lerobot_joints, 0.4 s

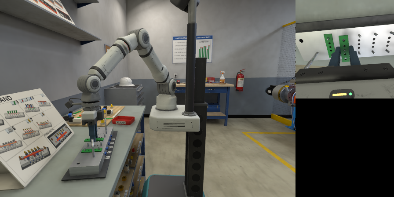R joints -59 42 88 0 50 48, 372 517 77, 0 0 -100, 18 -98 0, 21. Torso joints 527. Base. Camera 89 1102 347, 9 -98 -18, -100 -9 -2
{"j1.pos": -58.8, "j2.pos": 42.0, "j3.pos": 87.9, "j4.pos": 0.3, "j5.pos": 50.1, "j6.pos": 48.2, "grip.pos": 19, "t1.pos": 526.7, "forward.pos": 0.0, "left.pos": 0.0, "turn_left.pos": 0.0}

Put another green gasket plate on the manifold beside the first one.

{"j1.pos": -58.7, "j2.pos": 42.8, "j3.pos": 88.2, "j4.pos": 0.3, "j5.pos": 49.1, "j6.pos": 48.1, "grip.pos": 9, "t1.pos": 526.7, "forward.pos": 0.0, "left.pos": 0.0, "turn_left.pos": 0.0}
